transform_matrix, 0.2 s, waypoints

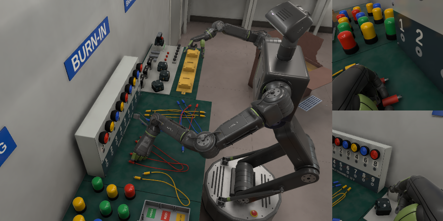R 446 -326 235, 13 55 -83, 92 25 31, 72, tips 15 -12 123, 16 105 124, 6 44 75, -10 40 66, -21 39 60. L 623 319 -3, 43 1 -90, -2 -100 -2, 5, tips 18 -32 107, 18 -60 108, 6 -43 74, -10 -40 67, -22 -39 60. Base. Camera 281 1063 1030, 17 -72 -67, -97 -24 1
right matrix: -0.372 0.919 0.127 0.446 0.799 0.248 0.548 -0.326 0.472 0.306 -0.827 0.235; gripper: 0.072; thumb: 0.015 -0.012 0.123; index: 0.016 0.105 0.124; middle: 0.006 0.044 0.075; ring: -0.010 0.040 0.066; little: -0.021 0.039 0.060
left matrix: 0.901 -0.022 0.433 0.623 -0.029 -1.000 0.010 0.319 0.432 -0.022 -0.901 -0.003; gripper: 0.005; thumb: 0.018 -0.032 0.107; index: 0.018 -0.060 0.108; middle: 0.006 -0.043 0.074; ring: -0.010 -0.040 0.067; little: -0.022 -0.039 0.060
base: 0.000 0.000 0.000

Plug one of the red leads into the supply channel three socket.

right matrix: -0.373 0.919 0.127 0.446 0.800 0.248 0.547 -0.326 0.471 0.306 -0.827 0.235; index: 0.016 0.106 0.124
left matrix: 0.902 -0.021 0.432 0.623 -0.030 -0.999 0.014 0.320 0.431 -0.025 -0.902 -0.005; gripper: 0.002; thumb: 0.017 -0.033 0.107; index: 0.019 -0.056 0.108; middle: 0.006 -0.044 0.075
